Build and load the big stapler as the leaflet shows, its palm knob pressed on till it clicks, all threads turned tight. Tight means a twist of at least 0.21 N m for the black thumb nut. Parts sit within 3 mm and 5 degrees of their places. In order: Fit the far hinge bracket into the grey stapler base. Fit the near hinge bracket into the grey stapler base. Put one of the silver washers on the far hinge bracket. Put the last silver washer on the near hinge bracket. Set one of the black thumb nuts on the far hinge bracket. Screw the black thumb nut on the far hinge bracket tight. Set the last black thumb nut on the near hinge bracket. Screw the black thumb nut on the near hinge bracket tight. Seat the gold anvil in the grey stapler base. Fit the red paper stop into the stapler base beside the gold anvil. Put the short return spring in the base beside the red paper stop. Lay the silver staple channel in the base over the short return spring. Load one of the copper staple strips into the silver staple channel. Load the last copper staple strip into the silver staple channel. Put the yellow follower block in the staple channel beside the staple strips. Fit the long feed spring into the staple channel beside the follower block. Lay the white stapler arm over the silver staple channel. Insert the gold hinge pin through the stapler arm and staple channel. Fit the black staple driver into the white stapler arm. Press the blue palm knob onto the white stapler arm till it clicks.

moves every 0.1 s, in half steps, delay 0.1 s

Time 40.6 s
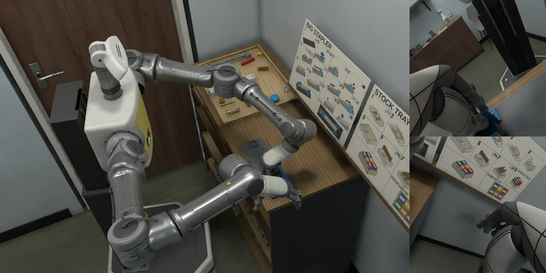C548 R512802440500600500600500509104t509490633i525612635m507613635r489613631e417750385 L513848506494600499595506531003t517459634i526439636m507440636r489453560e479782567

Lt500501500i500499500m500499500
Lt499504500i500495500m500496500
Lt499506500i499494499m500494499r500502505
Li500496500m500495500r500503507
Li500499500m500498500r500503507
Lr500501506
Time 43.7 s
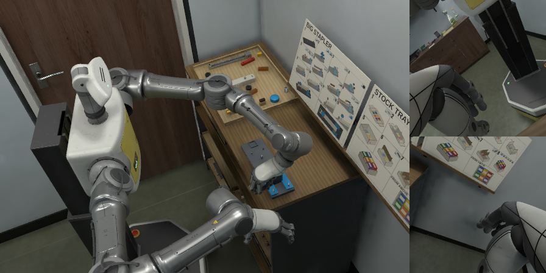C548 R503802414500600500600500509104t509490633i525612635m507613635r489613631e409750358 L505833479494600498595506530015t516465634i526434635m507434635r489456571e472773544

hold
hold
hold
hold
hold
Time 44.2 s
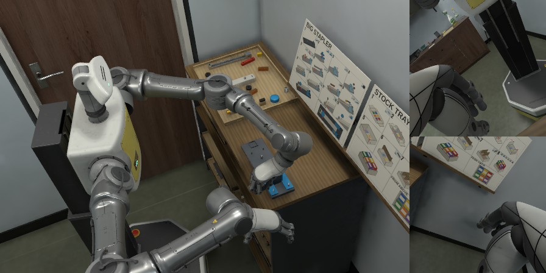C548 R503802412500600500600500509104t509490633i525612635m507613635r489613631e408749358 L504833478494600499595506530015t516465634i526434635m507434635r489456571e472773543

L497498505
R496498501 Lt499506501i500492502m500504497
Lt497520503i498477504m499516482
Lt494534501i495465501m499521462
Lt494536497i492465496m500512460
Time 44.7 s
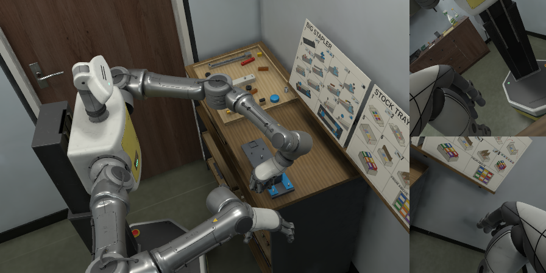C548 R503802413500600500600500509104t509490633i525612635m507613635r489613631e408749358 L504833478494600498595506530038t513485637i524410639m505451614r489456571e472773543

Lt496526496m501502466
Lt498513497i495490497m501499483
Li498497499m500499493
hold
hold
L487498531t501496501i500505501
